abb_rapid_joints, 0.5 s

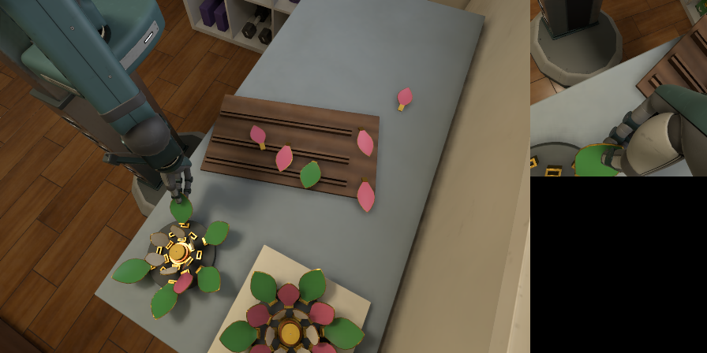R joints 24 32 127 21 -134, 399 -192 106, 20 -57 -80, -26 75 -60, 0, tips 14 37 124, 21 51 126, 5 53 125. Torso joints 686. Base. Camera 701 -266 710, -21 32 -92, 89 46 -4
MoveAbsJ [24.3,32.0,126.7,21.1,-133.7], vmax, fine, tool0;
g_MoveTo 0.0;
Set_thumb [14.5,37.2,124.1];
Set_index [20.7,50.9,125.6];
Set_middle [4.6,53.0,125.0];
Set_torso [686.0];
Set_base [0.0,0.0,0.0];

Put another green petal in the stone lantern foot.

MoveAbsJ [24.3,33.6,126.4,19.8,-132.9], vmax, fine, tool0;
g_MoveTo 0.6;
Set_thumb [15.6,45.2,121.7];
Set_index [21.0,46.4,123.7];
Set_middle [4.6,51.1,124.1];
